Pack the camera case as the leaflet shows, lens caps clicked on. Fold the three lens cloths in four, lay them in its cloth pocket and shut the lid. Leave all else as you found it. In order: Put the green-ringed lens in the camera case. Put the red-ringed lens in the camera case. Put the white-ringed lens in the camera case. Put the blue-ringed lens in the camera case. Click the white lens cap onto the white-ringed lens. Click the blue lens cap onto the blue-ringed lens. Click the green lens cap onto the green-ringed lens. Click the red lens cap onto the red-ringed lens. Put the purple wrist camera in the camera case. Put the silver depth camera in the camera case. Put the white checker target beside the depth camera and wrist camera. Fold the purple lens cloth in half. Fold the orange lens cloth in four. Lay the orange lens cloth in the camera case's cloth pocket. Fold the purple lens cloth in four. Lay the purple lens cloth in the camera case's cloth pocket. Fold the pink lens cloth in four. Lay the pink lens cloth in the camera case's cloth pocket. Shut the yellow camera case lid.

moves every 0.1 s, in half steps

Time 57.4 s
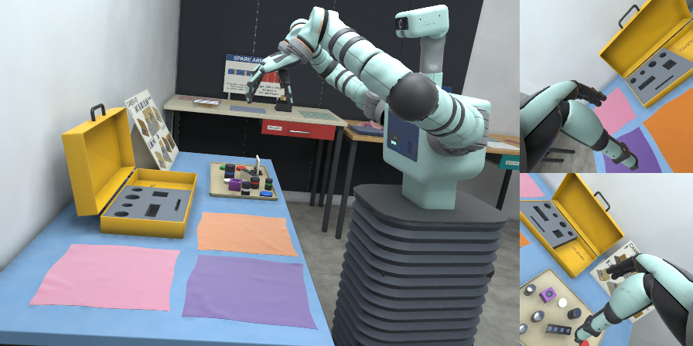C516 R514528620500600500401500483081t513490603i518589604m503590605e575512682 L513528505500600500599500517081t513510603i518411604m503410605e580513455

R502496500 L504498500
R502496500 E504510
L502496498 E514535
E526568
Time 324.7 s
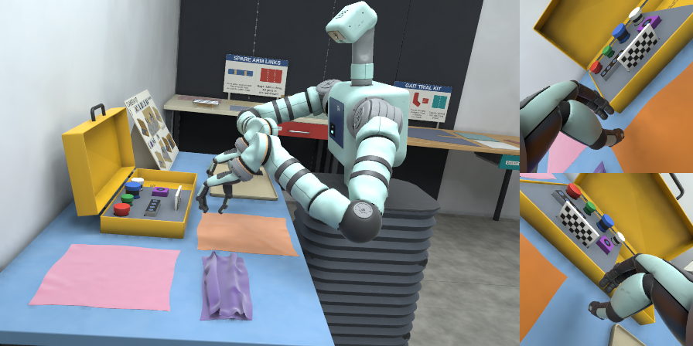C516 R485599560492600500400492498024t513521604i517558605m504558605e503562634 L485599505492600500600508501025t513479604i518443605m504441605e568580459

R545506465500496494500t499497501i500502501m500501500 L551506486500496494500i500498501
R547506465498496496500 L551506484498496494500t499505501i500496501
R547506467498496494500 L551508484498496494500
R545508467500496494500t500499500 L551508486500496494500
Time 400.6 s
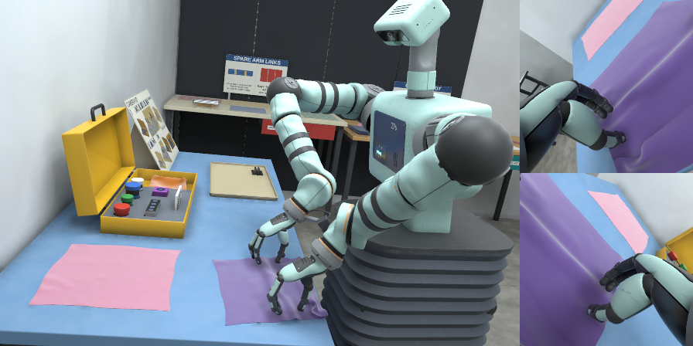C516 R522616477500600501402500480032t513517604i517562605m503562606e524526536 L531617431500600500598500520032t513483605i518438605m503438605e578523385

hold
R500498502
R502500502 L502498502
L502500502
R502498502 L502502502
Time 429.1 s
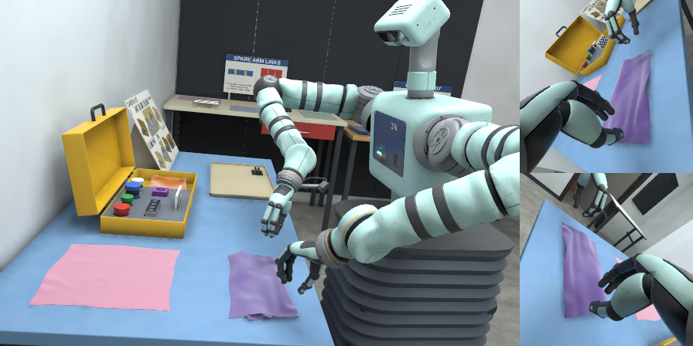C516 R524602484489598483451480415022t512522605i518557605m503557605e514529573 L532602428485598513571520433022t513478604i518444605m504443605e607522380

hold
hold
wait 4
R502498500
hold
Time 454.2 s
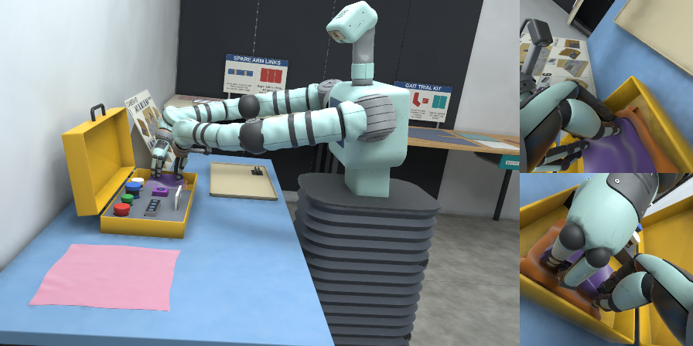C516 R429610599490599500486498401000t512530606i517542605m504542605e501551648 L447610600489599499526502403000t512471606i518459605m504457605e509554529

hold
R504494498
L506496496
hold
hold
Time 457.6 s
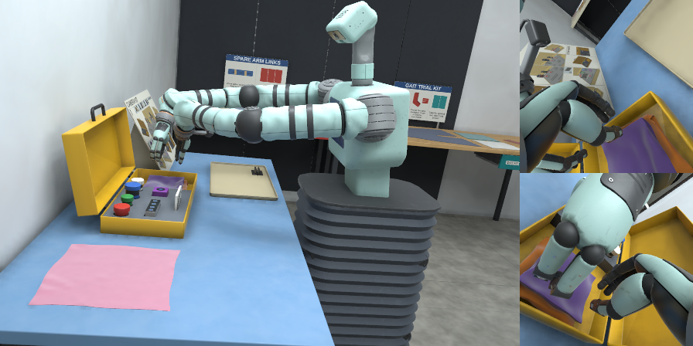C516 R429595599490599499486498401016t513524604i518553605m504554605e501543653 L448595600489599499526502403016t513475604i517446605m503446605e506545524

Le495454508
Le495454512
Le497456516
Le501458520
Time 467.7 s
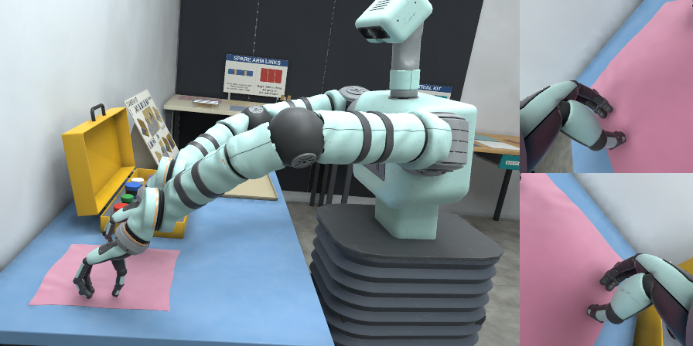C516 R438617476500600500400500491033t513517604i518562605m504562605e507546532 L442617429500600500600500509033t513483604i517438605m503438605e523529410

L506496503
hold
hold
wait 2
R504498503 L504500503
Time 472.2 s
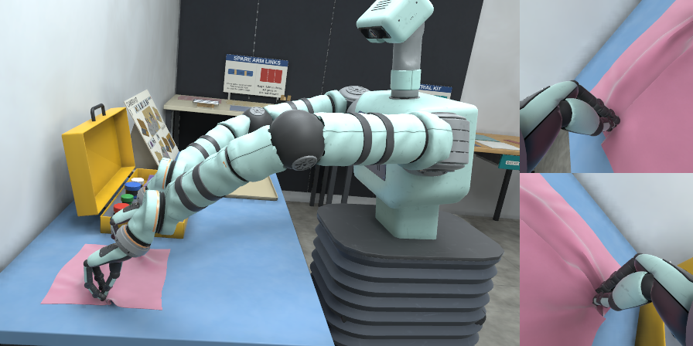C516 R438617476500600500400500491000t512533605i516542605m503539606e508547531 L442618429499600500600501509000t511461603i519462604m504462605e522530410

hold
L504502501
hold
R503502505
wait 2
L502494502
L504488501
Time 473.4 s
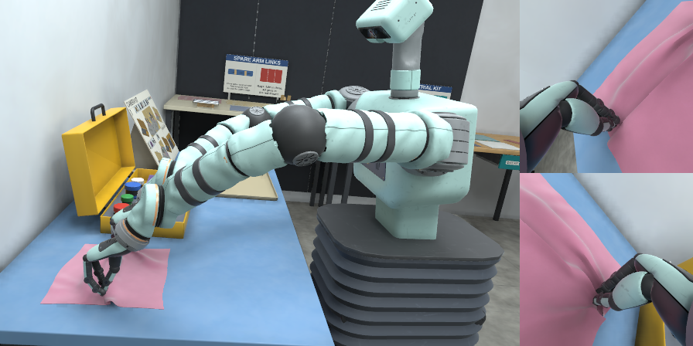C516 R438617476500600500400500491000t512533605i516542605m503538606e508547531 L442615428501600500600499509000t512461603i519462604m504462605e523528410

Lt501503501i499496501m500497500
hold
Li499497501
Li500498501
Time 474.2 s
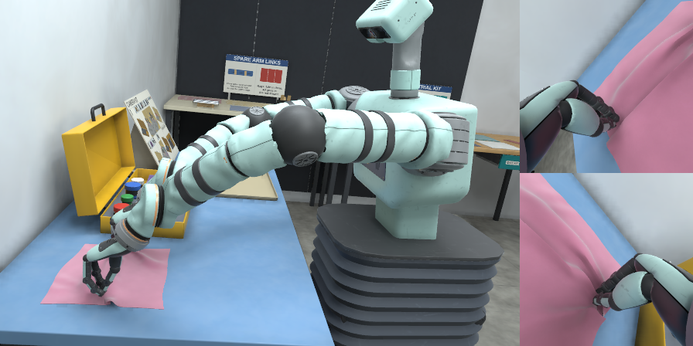C516 R438617476500600500400500491000t512533605i516542605m503538606e508547531 L442615429501600500600499509000t511460603i519458605m503459605e523528410

hold
hold
L504498503t500503500i500499500m499498500
Lt500510501i501491502m499491501
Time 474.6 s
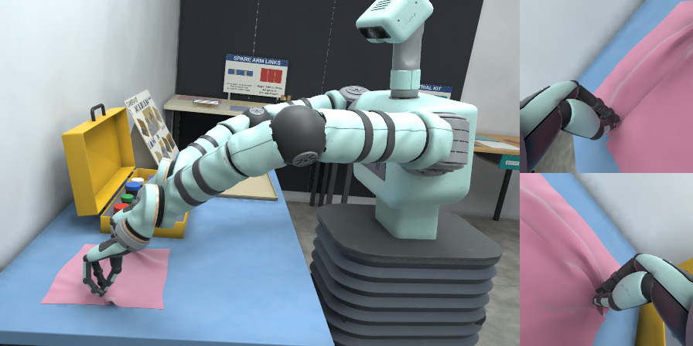C516 R438617476500600500400500491000t512533605i516542605m503538606e508547531 L442615429501600500600499509000t511462602i519459605m502458605e523528410

L506500503t500518502i501483502m499486502
L506500503502500502500t500518501i502481502m500486500
L506500503t500512501i501485501m501489500
L506500503t501505500i499490499
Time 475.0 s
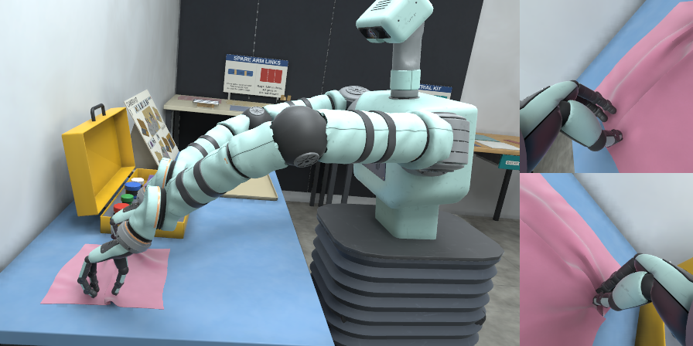C516 R438617476500600500400500491000t512533605i516542605m503538606e508547531 L443616429500600501600500509026t511480604i520441608m502442606e523529409

L506500503i498497498m501497500
L506500503t501500500i499501498
Li499502499
L504500503
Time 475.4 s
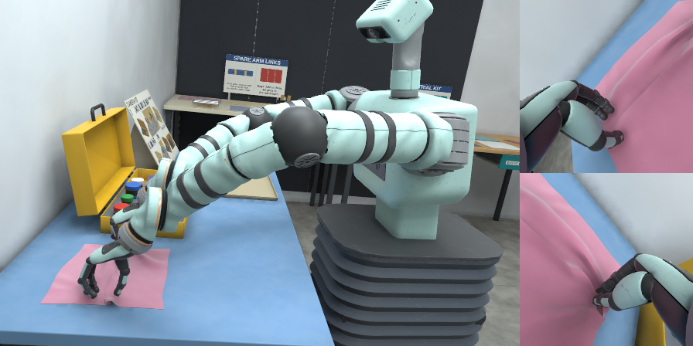C516 R438617476500600500400500491000t512533605i516542605m503538606e508547531 L443616429500600501600500509028t512481604i519441606m503440606e523529409

Lt501499501m501501500
hold
Lm500501499
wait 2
L502498502
L502502502
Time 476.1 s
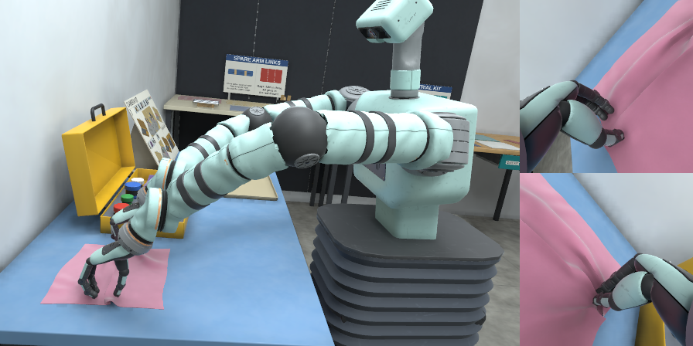C516 R438617476500600500400500491000t512533605i516542605m503538606e508547531 L443617429500600501600500509026t512480605i518441606m503442605e523529409

L504504503
L504502501
L502502500
L502502502
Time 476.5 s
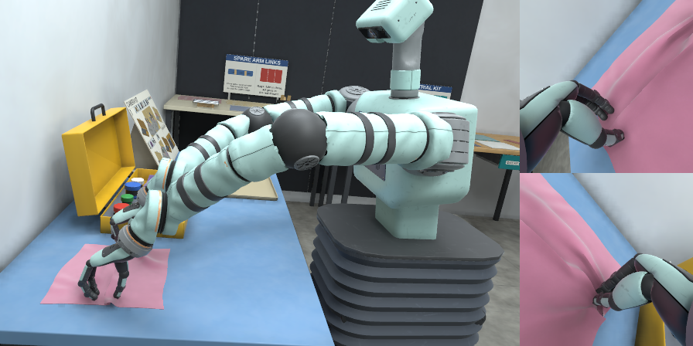C516 R438617476500600500400500491000t512533605i516542605m503538606e508547531 L443617429500600501600500509026t512480605i518441606m503442605e523530409

L504504503i499500499
hold
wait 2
Lt501497500i500501501m500502501
Lt501495500i501503500m500504500
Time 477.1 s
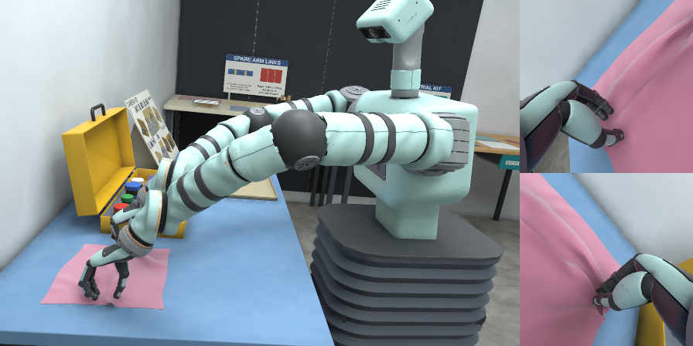C516 R438617476500600500400500491000t512533605i516542605m503538606e508547531 L444618429500600501600500509024t512479605i517442605m503443605e523530409

L502502502i501504500m500505500
Lt500495500i500505500m500505500
Lt500495500i500504500m500505500
Li500504500m500505500
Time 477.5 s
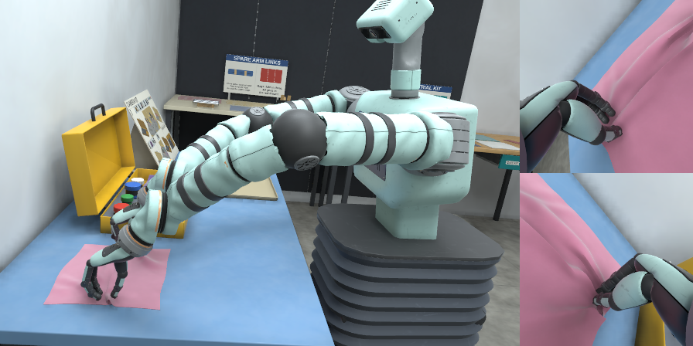C516 R438617476500600500400500491000t512533605i516542605m503538606e508547531 L443618429500600501600500509014t513474605i518447605m503448605e523530409

Lt500495500i500505500m500505500
L502504500t500495500i500505500m500505500
Lt500494500i500505500m500505500
Lt500494500i500505500m500505500
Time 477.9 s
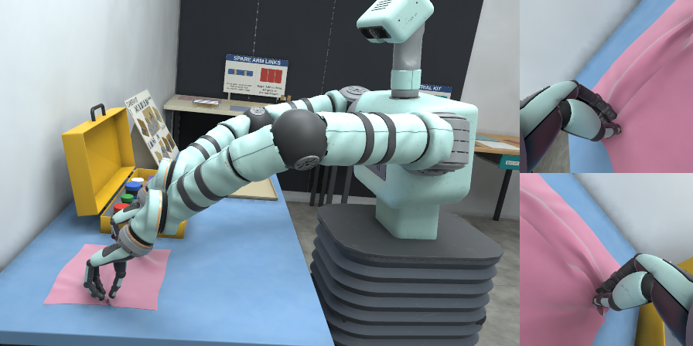C516 R438617476500600500400500491000t512533605i516542605m503539606e508547531 L444617429500600501600500509005t512471605i518452605m503454605e523530409

L502504500t500493499i500506500m500505500
L502504500t500496499i500506499m500506499
L502504500t500497499i500508498m501507499
Lt500491498i499505499m501502499
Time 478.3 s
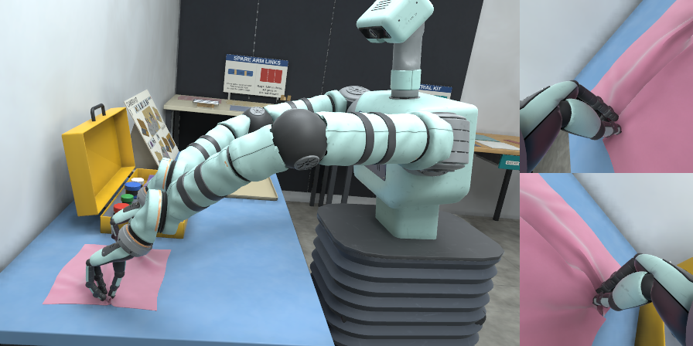C516 R438617476500600500400500491000t512533605i516542605m503538606e508547531 L443617429499600501600500509001t512471606i519457606m503458606e523530409

L504504501t501486496i499507498m501503498
Lt502481494i498509496m500505497
Li499510496
hold
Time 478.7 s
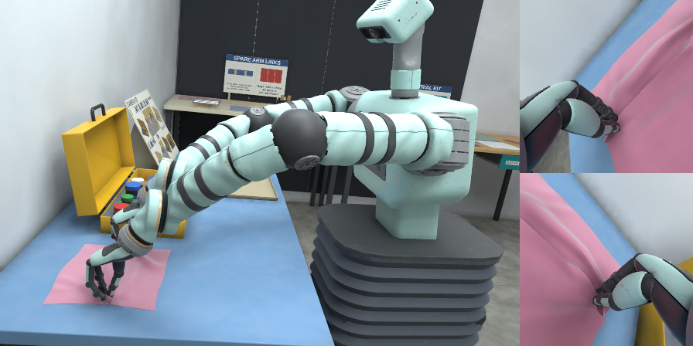C516 R438617476500600500400500491000t512533605i516542605m503538606e508547531 L443617429499600501600501509000t513467605i518456606m503458606e523530409

L504502501
hold
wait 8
R504500503 L502502500
R504494503 L502498500
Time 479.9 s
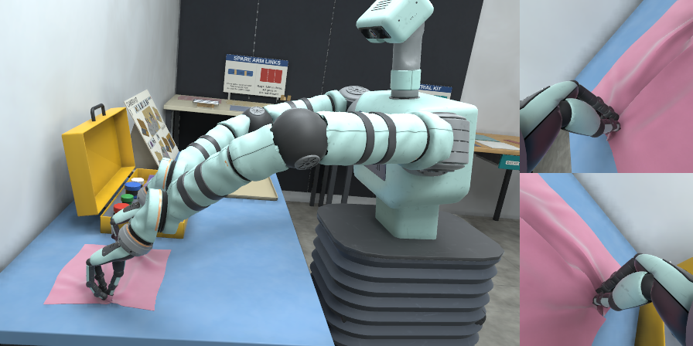C516 R438617476500600500400500491000t512533605i516542605m503538606e508547531 L443617429499600501600500509000t514467605i519456606m503459605e523530409

R506488503 L504490503
R506482503 L504484503t500484494
R508474503 L506478503
R509470505500502500500 L508472503498500500500
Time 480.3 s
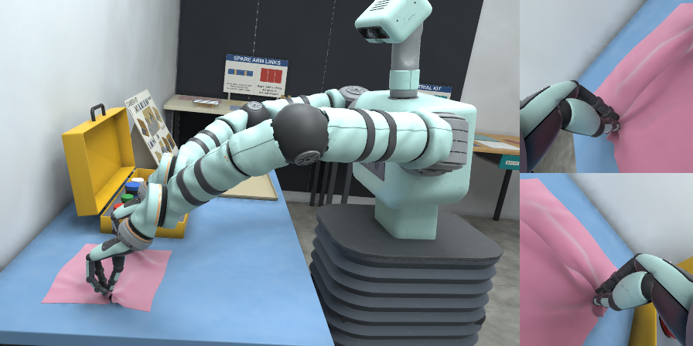C516 R439614476499600500400499491000t512533605i516542605m503538606e506544534 L443614429500600500600500509000t514466605i519456606m503460605e524527408

R509470505 L506470503
R510472503498500498500 L506472503
R508472503 L506474503
R508472503 L508474503
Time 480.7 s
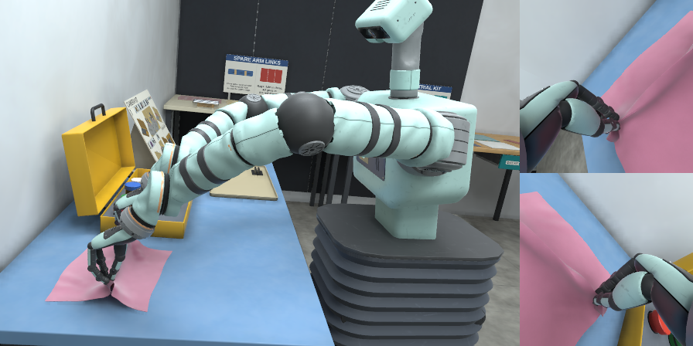C516 R440608476500600500400500492000t512533605i516542605m503538606e504539536 L444608429500600500600500509000t514466605i519456606m503460605e525523407

R510472503 L510472501
R512472504 L510472503
R512472504 L510472503
R512472504 L512472504
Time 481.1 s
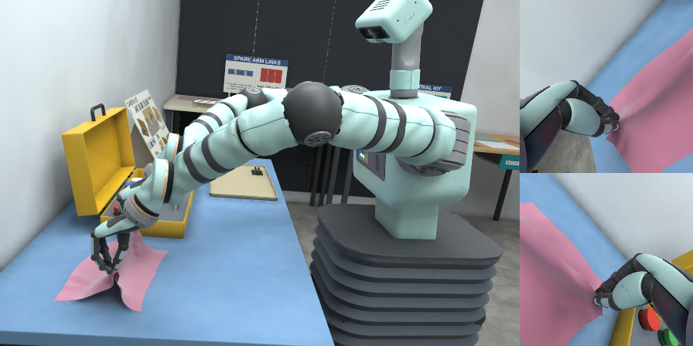C516 R442602476500600500400500492000t512533605i516542605m503538606e503535539 L446603429500600500600500509000t514466605i519456606m503460605e526519405

R510472503 L512472504
R510472503 L512472504e504484499
R512472504 L512474502e504480503
R510472503 L510472501e502484502
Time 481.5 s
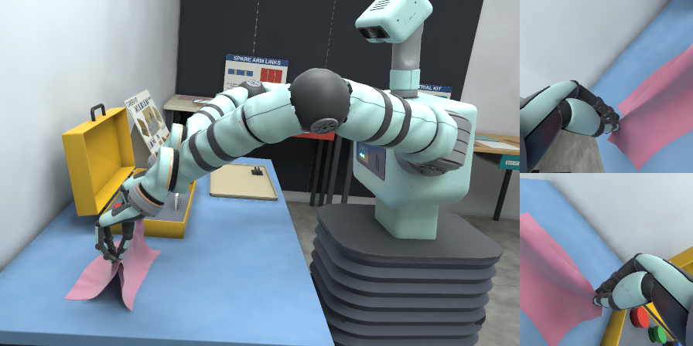C516 R443597477500600500400500492000t512533605i516542605m503538606e503531541 L448597429500600500600500509000t513466605i519457606m503460605e528514404

R510472503 L510472503
R512474504e500482500 L512474504
R510472503 L512472504
R512472504 L512472504
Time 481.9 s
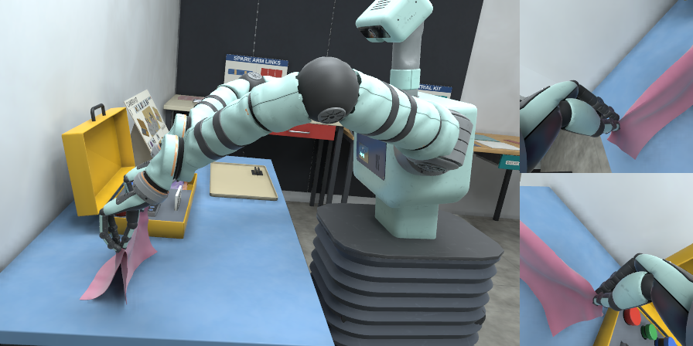C516 R445591477500600500400500492000t512533605i516542605m503538606e503526543 L449591429500600500600500509000t513466605i519457606m503460605e530510403

R512472504 L510474501
R510472501 L510474503
R508476503 L510474503
R508480503 L508480503
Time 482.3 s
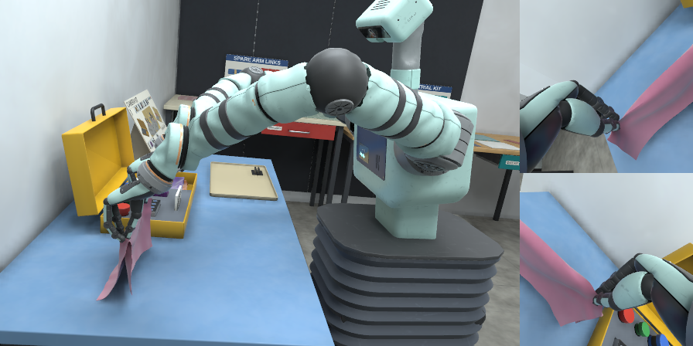C516 R447586477500600500400500492000t512533605i516542605m503538606e503522544 L451586429500600500600500509000t513466605i519457606m503460605e533507401

R508484503 L506484503
R506488503 L506488503
L504492503
R502496502
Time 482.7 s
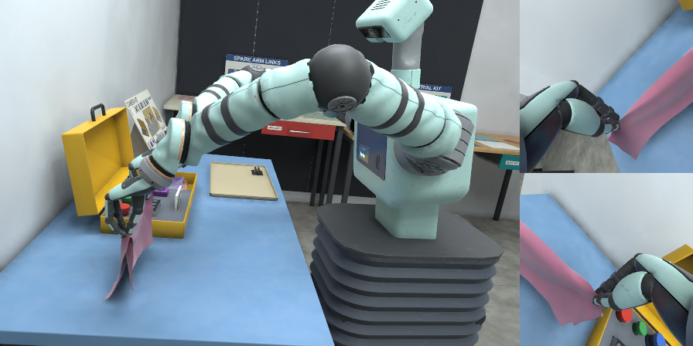C516 R447585477500600500400500492000t512533605i516542605m503538606e503521545 L451585430500600500600500509000t513466605i519457606m503460605e533505401

hold
hold
hold
hold
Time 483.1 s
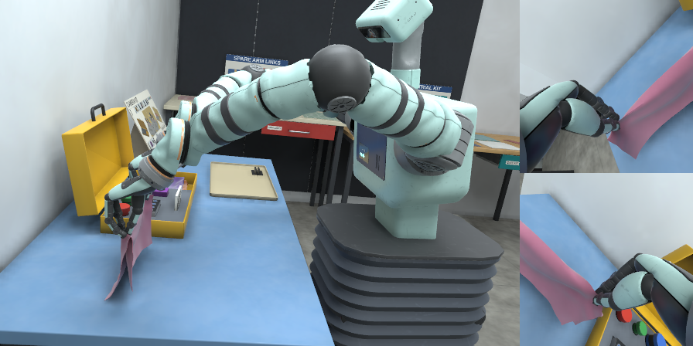C516 R447585477501600500400501492000t512533605i516542605m503538606e503521545 L451585430500600500600500509000t513466605i519457606m503460605e533505401

hold
hold
R506500503500500502500 L508500503
R509504505 L510504503500500502500
R513508506499500504500 L513508506499500504500
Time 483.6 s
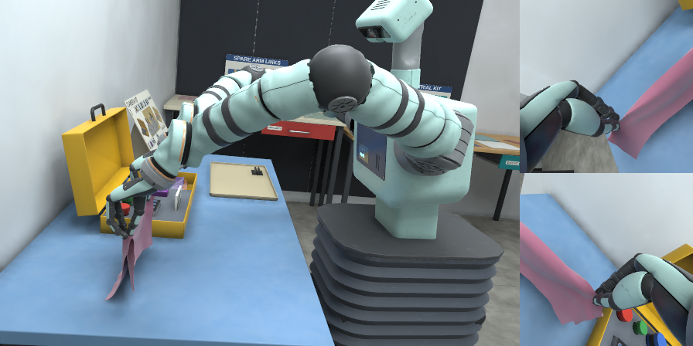C516 R448585477500600500400500492000t512533605i516542605m503538606e503521545 L452586430499600500600501509000t513466605i519457606m503460605e534506401

R517512506499500506500 L517512506499500506500
R519516509501500508500 L521516509499502508500
R521520511501500510500 L523520509499502508500
R525520509499500510500 L525522509499500508500
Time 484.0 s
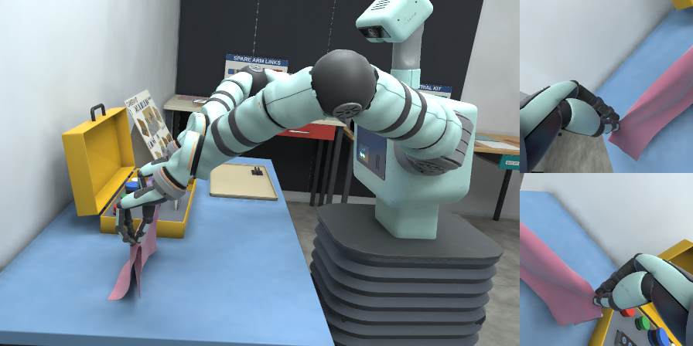C516 R452590478493600500401493491000t512532605i516542605m503538606e502521547 L456590431494600499599506508000t513466605i519457606m503460605e535508398

R525520509499500508500 L525520507499500510500
R525518507501500508500 L527516508499500508500
R527516508501500508500 L529516508499500506500
R529514506499500506500e500502500 L529514506501500506500
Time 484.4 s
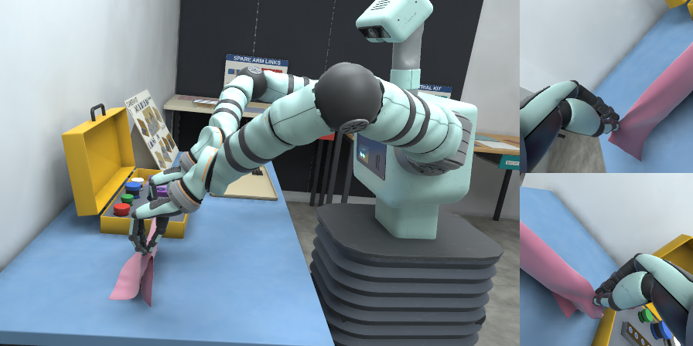C516 R457594480487599499401487492000t512532605i516542605m503538605e502522549 L461595432488599498599512508000t513466605i519457606m503460605e536512394

R531514506499500506500e500500500 L529512506501500508500
R532512504499500506500 L532512504499500506500e508514487
R532510504499500504500 L534512505499500506500e505514491
R531512506499500504500 L532510504499500506500
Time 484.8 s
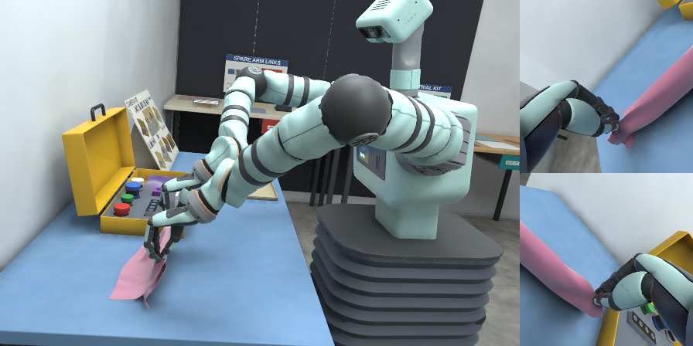C516 R463598480483598499402482492000t512532605i516542605m503538605e502522549 L468598433482598499598518508000t513466605i519457606m503460605e539515390

R531512506501500506500 L532512504499500504500
R532510504501500506500 L531510506499500504500
R534512505499500506500 L532512504499500506500
R534512505499500506500 L532512504499500506500
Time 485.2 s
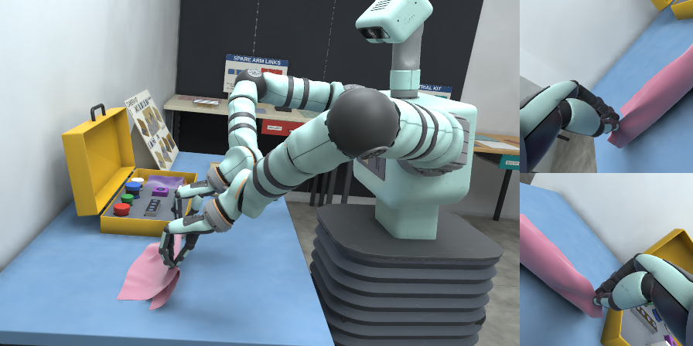C516 R470601481478598499403478491000t512532605i516542605m503538605e502524548 L474601433478598498597522508000t513466605i519457606m503460605e541519387

R532512504499500506500 L533512507499500506500
R531512506499500506500 L532510504499500506500
R531512506499500504500 L532510504499500506500
R532510504499500506500 L532512504499500506500e503516496
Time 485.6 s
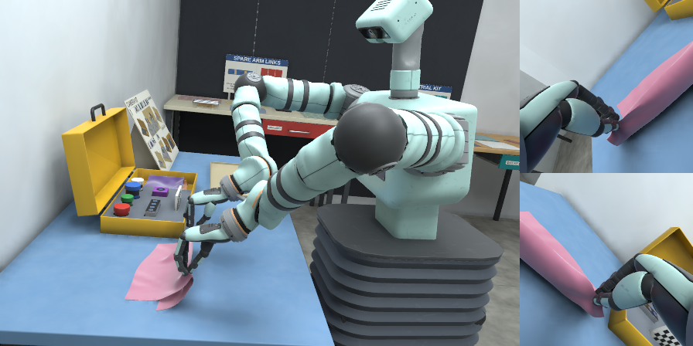C516 R477604482474596498404474492000t512532605i516542605m503538605e502526546 L481604434474596498596526508000t513466605i519457606m503460605e544523384

R532510504499500506500 L532512504499500506500
R532510504499500506500e502508484 L533508507499500506500
R533510507501500506500e502510484 L534508505499500506500
R534508505501500506500e501526494 L534508505499500506500
